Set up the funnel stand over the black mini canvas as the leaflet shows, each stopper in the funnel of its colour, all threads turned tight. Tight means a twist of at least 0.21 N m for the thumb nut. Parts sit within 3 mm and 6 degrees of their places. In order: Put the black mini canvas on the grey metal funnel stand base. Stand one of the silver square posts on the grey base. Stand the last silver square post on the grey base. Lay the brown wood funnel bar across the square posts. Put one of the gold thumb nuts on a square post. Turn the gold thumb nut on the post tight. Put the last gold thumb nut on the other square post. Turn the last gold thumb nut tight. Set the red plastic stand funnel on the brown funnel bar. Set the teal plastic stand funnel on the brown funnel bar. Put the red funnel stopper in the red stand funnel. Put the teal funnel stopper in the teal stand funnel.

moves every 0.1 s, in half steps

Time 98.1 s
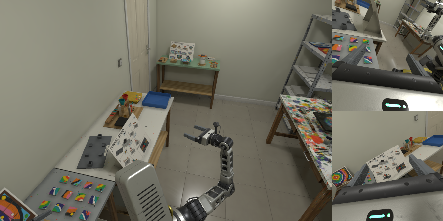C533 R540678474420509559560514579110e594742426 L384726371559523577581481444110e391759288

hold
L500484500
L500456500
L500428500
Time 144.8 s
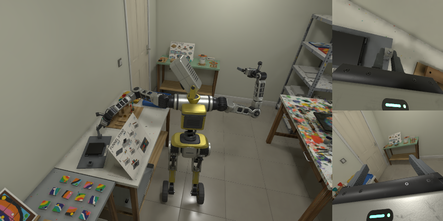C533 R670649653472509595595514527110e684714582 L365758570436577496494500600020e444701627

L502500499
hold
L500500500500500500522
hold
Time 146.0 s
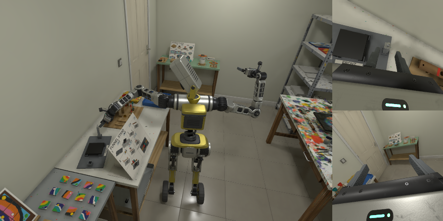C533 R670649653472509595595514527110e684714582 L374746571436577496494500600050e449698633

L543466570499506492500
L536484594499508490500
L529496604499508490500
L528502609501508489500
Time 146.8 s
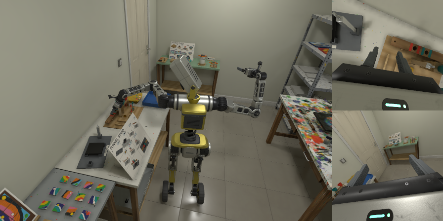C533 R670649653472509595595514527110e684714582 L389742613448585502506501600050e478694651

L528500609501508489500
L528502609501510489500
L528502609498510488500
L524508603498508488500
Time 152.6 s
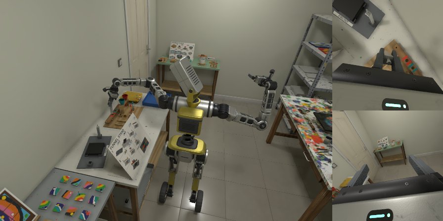C533 R682648613492509599599514507110e682713543 L384724606465592481453500588020e470685645

B497500508
B502500524
B502500542
R497498499 L497500495 B501500555
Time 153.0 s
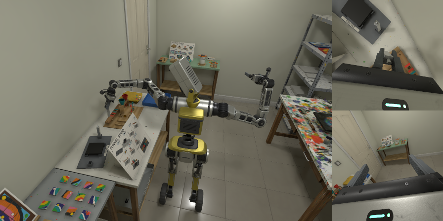C533 R676649626483509598598514516110e682714551 L380724592467592478446500584020e464685638

R499500503 L498500496 B500500561
B500500561
B500500554
B499500541
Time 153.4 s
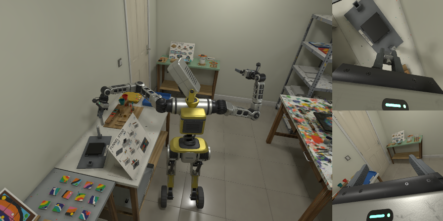C533 R661649646466509594594514532110e680713574 L376724562471592473432500573020e450685621

B499500524
R501500498 L502498501
R503500497 L501498506
L501498504
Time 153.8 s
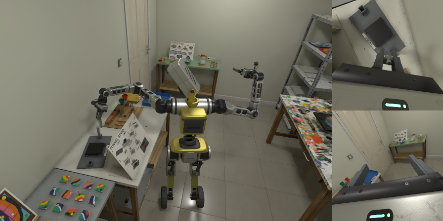C533 R659649649464509593593514535110e679714579 L375724557472592472430500572020e447685616

hold
hold
hold
hold
L497510476500508500500
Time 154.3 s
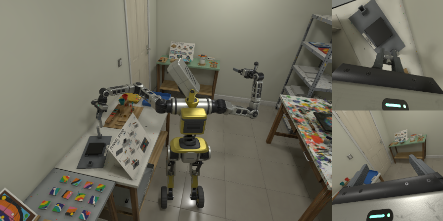C533 R659649648464509593593514535110e679714579 L376724557472592472430500572020e447685617

L494520448500516500500
L490530422500524500500
L488536412500530500500
L489540406500530500500
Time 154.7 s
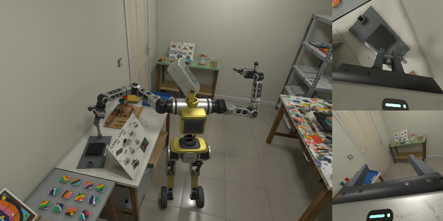C533 R659649648464509593593514535110e679714579 L373730542468592477443501582020e440683608

L488540404500530500500
L488538404500532500500
L489538406500532500500
L491538406500532502500
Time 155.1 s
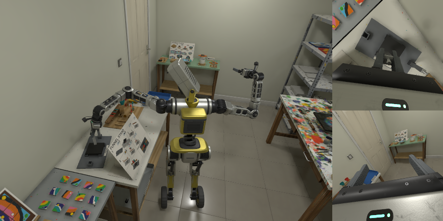C533 R659649648464509593593514535110e679714579 L371739522464592486464500593020e429683591

L491538406498532502500
L489536406498532500500
L490536410500530500500
L494530428500524500500
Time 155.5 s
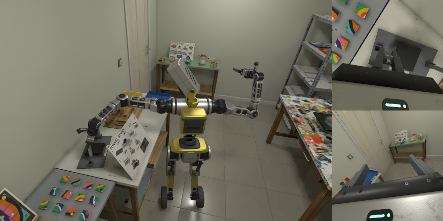C533 R659649648464509593593514535110e679714579 L369746504461592493484500599020e423689568

L496520448500516500500
L496508474500510500500
hold
hold
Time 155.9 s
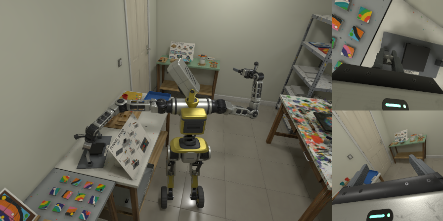C533 R659649648464509593593514535110e679714579 L368750494461592498495500600020e423692559

hold
hold
L500514500500498500500
L500528502
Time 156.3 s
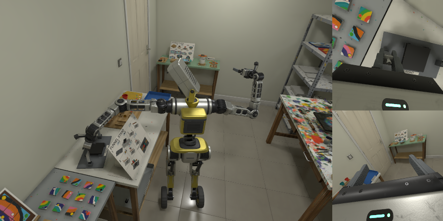C533 R659649648464509593593514535110e679714579 L368751495461592498494500600020e423692559

L500538500
L500540500
L500536500
L500528500
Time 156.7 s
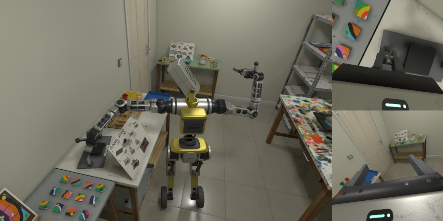C533 R659649648464509593593514535110e679714579 L368760495461592498494500600020e423693558

L500516500
hold
hold
hold
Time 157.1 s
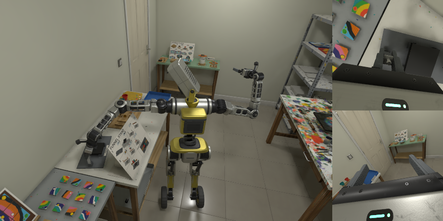C533 R659649648464509593593514535110e679714579 L368762495461592498494500600020e423693557

L500498500500500502522
hold
hold
hold
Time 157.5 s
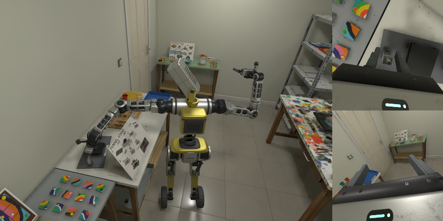C533 R659649648464509593593514535110e679714579 L368762495460592498494500600042e423693557

L506486501
L515462501
L523438503
L528424504
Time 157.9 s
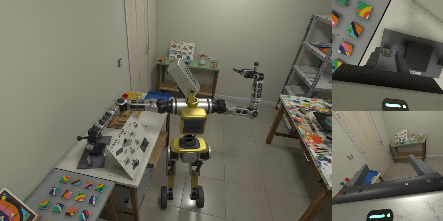C533 R659649648464509593593514535110e679714579 L370754495460592498494500600042e423691560

L528426522498508498518
L521442555498518498500
L511462586496526501500
L503480604496532501500e512484579
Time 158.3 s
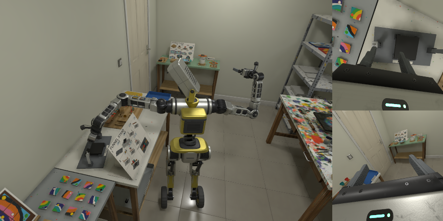C533 R659649648464509593593514535110e679714579 L375741508459591501508502600060e424687572

L501490611496536501500e519484582
L499494613496538501500e525480581
L500494615496536501500e528484576
L502494615496536501500
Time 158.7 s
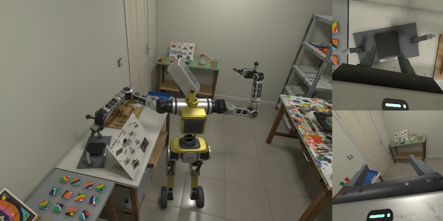C533 R659649648464509593593514535110e679713579 L375739533460591509535506593060e429684590

L501496613496536501500
L501498613496536501500
L501498613496536501500
L502500615496536501500
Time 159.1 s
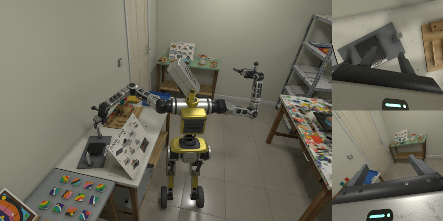C533 R659649648464509593593514535110e679714579 L376739558462591517559510580060e437681605

L501502613496536501500
L501504613497538503500
L501506613497538503500
L501508613496536501500
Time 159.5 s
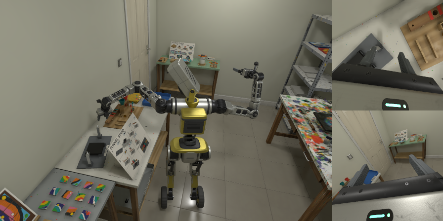C533 R659649648464509593593514535110e679714579 L376740582467591524579513560060e447681616

L501510613496536501500
L501512611496536501500
L503516610496536501500
L503520610497534503500
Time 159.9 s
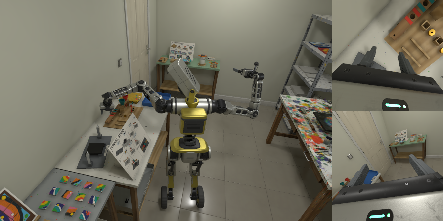C533 R659649648464509593593514535110e679714579 L377743606473592529592515537060e455683622

L502526608497534503500
L502534606497534503500
L503542602496534501500
L502550598496532501500
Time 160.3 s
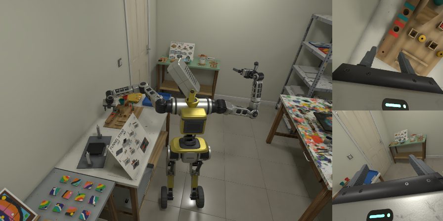C533 R659649648464509593593514535110e679714579 L377750627479592532597517515060e458688625

L501556596497530503500
L501562592497530503500
L503562584497528503500
L502560569498524500500
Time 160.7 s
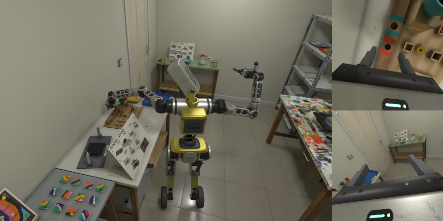C533 R659649648464509593593514535110e679714579 L378764649485593533598519490060e457697624

L498552554500516500500
L495542534500508502500
L497536521500504502500
L497536513
